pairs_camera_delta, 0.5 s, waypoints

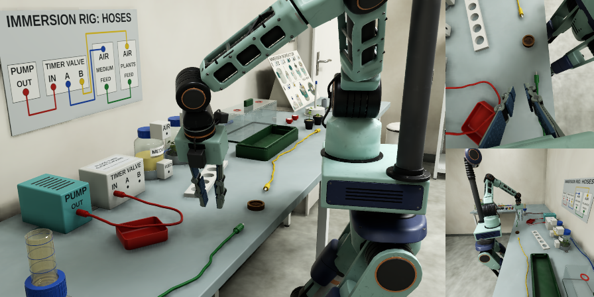R -25 110 1034, 11 79 60, 96 7 -27, 26. Base. Camera 495, -1 -96 -29

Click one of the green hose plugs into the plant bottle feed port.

position x=+44 y=+17 z=-14 rotation rx=+0.0 ry=+13.7 rz=+3.9 | base forward=+0 left=+0 turn_left=+0.0
